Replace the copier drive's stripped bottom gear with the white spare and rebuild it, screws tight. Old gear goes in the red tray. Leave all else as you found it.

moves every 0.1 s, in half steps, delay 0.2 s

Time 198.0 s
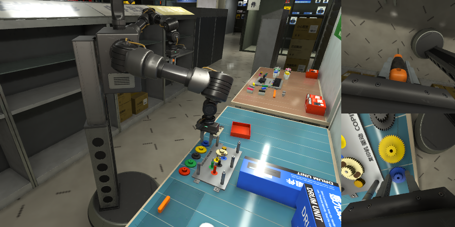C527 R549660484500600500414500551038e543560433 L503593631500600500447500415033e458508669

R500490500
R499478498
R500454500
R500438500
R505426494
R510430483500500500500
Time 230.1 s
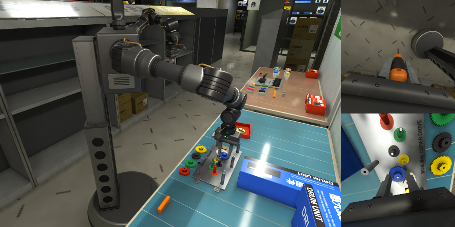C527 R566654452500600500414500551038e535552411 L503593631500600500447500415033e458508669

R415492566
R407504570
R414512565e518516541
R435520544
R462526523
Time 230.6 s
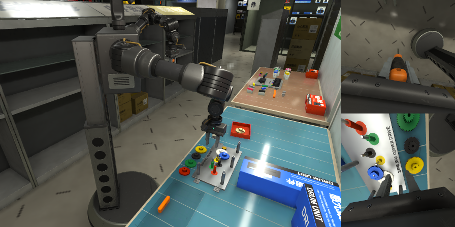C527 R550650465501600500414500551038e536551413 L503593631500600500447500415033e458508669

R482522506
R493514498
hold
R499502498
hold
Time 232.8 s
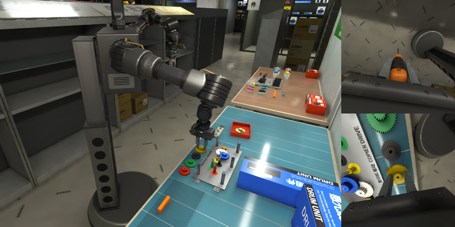C527 R541660471500600500414500551030e538559419 L503593631500600500447500415033e458508669

R500496500
R500492500
R500480500
R499466498
R500448497
R502436493
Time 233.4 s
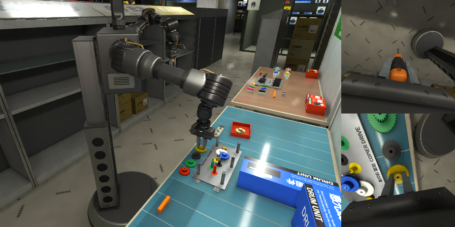C527 R541659471500600500414500551021e538558418 L503593631500600500447500415033e458508669

R514436482
R527448462
R543466440
R557484422
R560500417e472482453
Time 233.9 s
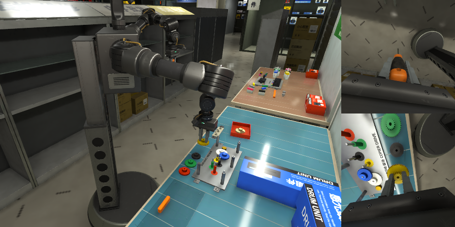C527 R543645467500600500414500551021e537549413 L503593631500600500447500415033e458508669

R554510425e478490464
R538514447e486500481
R523516468
R512512486
R504514495
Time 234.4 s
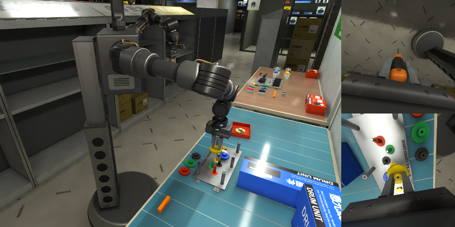C527 R556645450500600501414499551021e531546403 L503593631500600500447500415033e458509669

hold
hold
hold
hold
R500502500
R500504500
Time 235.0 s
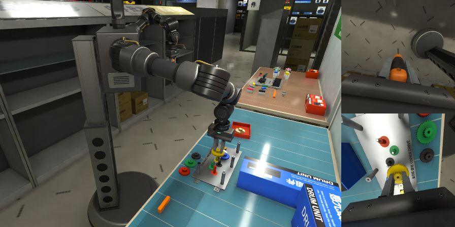C527 R557647448500600500414500551021e530547403 L503593631500600500447500415033e459508669

R501508502
R501510502
R500510500
R500508500
hold
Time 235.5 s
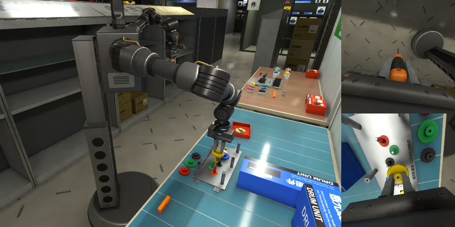C527 R558649448500600500414500551021e531548403 L503593631500600500447500415033e459508669

R500502500
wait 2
R500504500
R500510500
R500516500
R500520500
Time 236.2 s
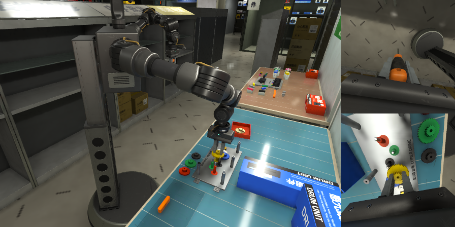C527 R558650448500600500414500551021e531549404 L503593631500600500447500415033e459508669

R500516500
R500510500500500500517
R500504500
hold
hold
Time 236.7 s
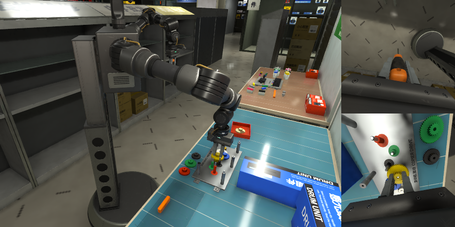C527 R558653448500600500414500551021e531551404 L503593631500600500447500415033e459508669

hold
hold
R497490500
R494480502
R479470508
R456470518
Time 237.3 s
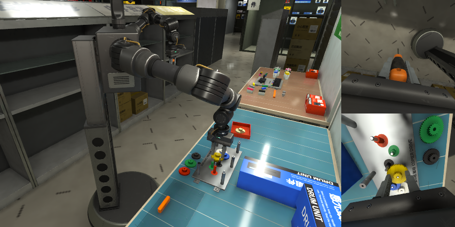C527 R558653448500600500414500551038e531551404 L503593631500600500447500415033e458508669

R427476530
R408490537
R406508535
R420522530
R446532518e506522515
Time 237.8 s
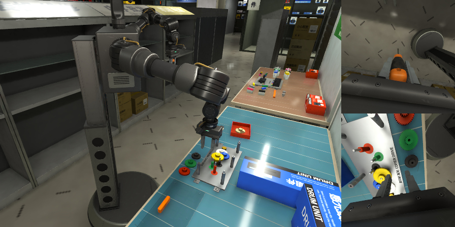C527 R543648454500600500414500551038e530549402 L503593631500600500447500415033e459508669

R470534507
R487526500
R495514496
hold
hold
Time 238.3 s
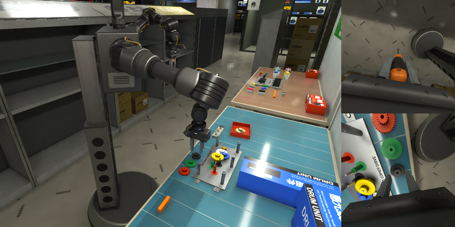C527 R533654457500600500414500551038e530554404 L503593631500600500447500415033e459508669

hold
R500504500
R502510499
R502520499
R500526497
R500524497
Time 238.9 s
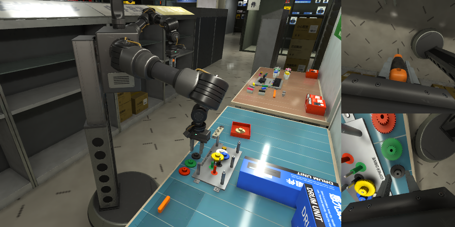C527 R533655457500600500414500551038e530555404 L503593631500600500447500415033e459508669

R500516500
hold
R500502500
hold
R500500500500500500462
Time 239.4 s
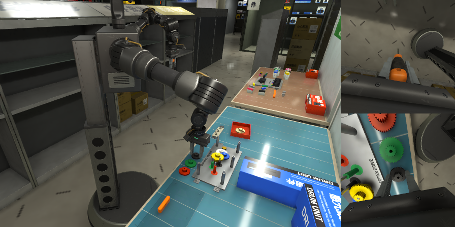C527 R533660457500600500414500551038e530558405 L503593631500600500447500415033e459508669

R500500500
hold
hold
hold
hold
R500496500
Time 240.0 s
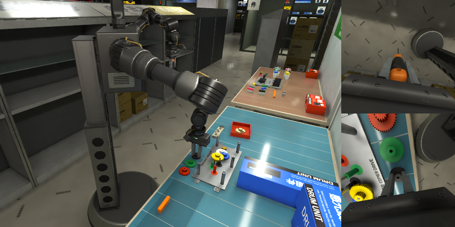C527 R533660457500600500414500551021e530558405 L503593631500600500447500415033e459508669

R500490500
R500476500
R500458500
R502440499
R503426498
R514430489
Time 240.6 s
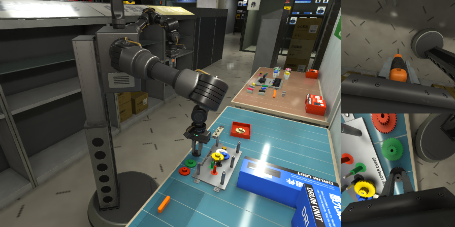C527 R533654457500600500414500551021e530556404 L503593631500600500447500415033e459508669

R534444475
R560466457
R584484442
R592500436e487484482
R589508438
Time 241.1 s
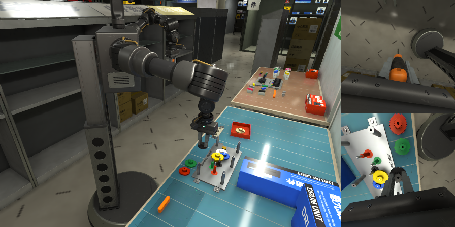C527 R541641451500600500414500551021e528546399 L503593631500600500447500415033e459508669

R568514454
R541518472
R519518488499498498500
R505512496
hold
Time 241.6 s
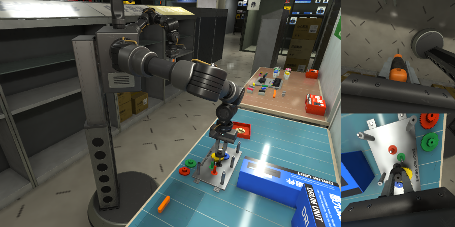C527 R557643440500600501414499551021e526545397 L503593631500600500447500415033e459508669

R500502500
hold
R500500500
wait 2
R499502498
R499504498
R499508498
R500510500
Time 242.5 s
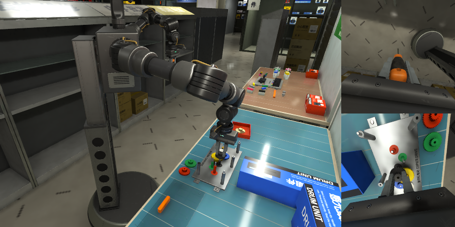C527 R558645440500600500414500551021e526546398 L503593631500600500447500415033e459508669

R500510500
R500508500
hold
hold
hold
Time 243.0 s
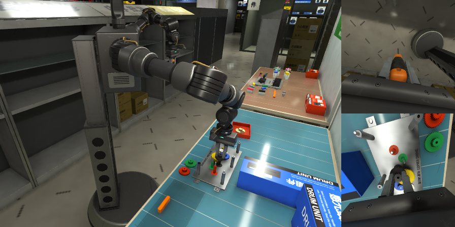C527 R558647439500600500414500551021e527547398 L503593631500600500447500415033e459508669

R500504500
R500510500
R500518500
R500520500
R500516500
R500510500500500500517
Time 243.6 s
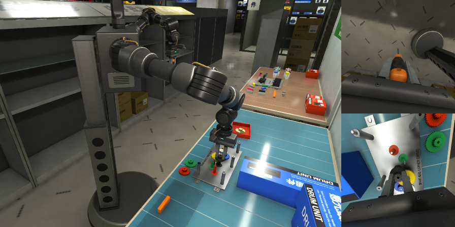C527 R558649439500600500414500551021e527548398 L503593631500600500447500415033e459508669

hold
hold
hold
hold
hold
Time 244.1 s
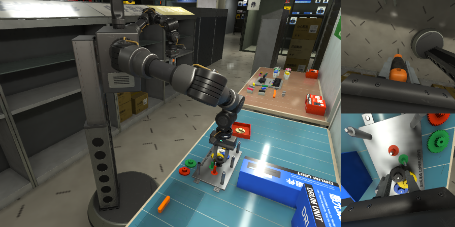C527 R558652439500600500414500551038e527550399 L503593631500600500447500415033e459508669

R500488500
R497476500
R484462502
R464458505
R430468510
R402482513
R385496514e475500474
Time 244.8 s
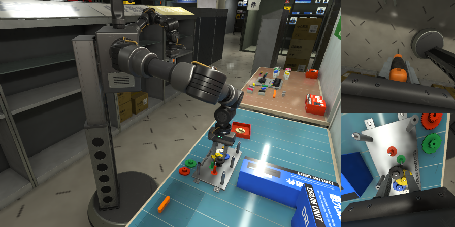C527 R556647440500600500414500551038e525546396 L503593631500600500447500415033e459508669

R384504515
R404522512
R427542510
R458552504
R480550497
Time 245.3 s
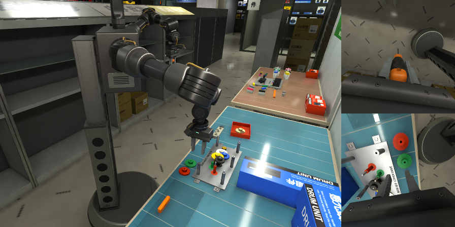C527 R530645443500600500414500551038e520547391 L503593631500600500447500415033e459508669

R494534495
R498518497
hold
hold
hold
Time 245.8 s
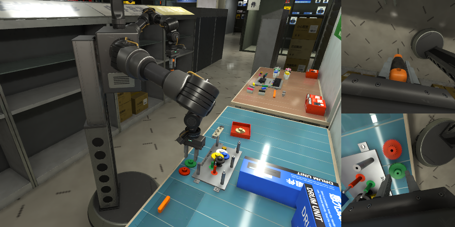C527 R525655443500600500414500551038e519554391 L503593631500600500447500415033e459508669

hold
R500504497
R499510498
R499520498
R500526500
R502524499
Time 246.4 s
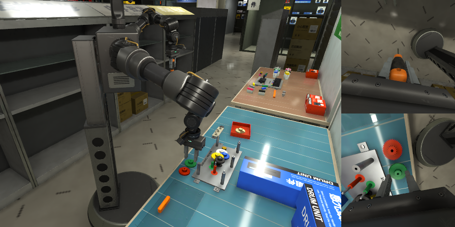C527 R525655443500600500414500551038e519554391 L503593631500600500447500415033e459508669

R500516500
R500508500
hold
hold
hold
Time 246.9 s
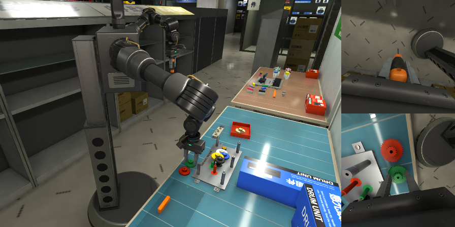C527 R525660443500600500414500551038e519557392 L503593631500600500447500415033e459508669

R500498500500500500462
hold
hold
hold
hold
hold
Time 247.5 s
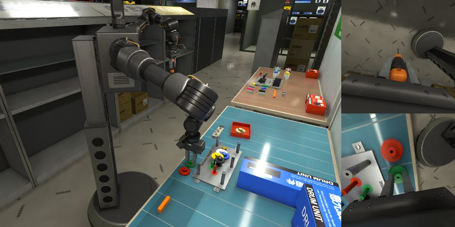C527 R525660443500600500414500551021e519557392 L503593631500600500447500415033e459508669

R500498500
R500492500
R500478500
R500460500
R500444500e501464494
R500428500e500456493
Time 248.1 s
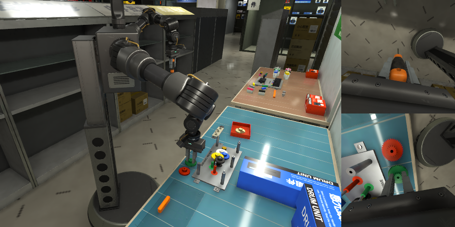C527 R525657443500600500414500551021e519556391 L503593631500600500447500415033e459508669

R509426496e497452490
R527434492
R552452483
R582472476
R594492472
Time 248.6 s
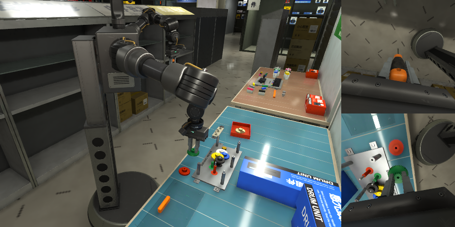C527 R527643442500600500414500551021e518546389 L503593631500600500447500415033e459508669

R592508473
R570514480
R545518486
R518516494
R506512498
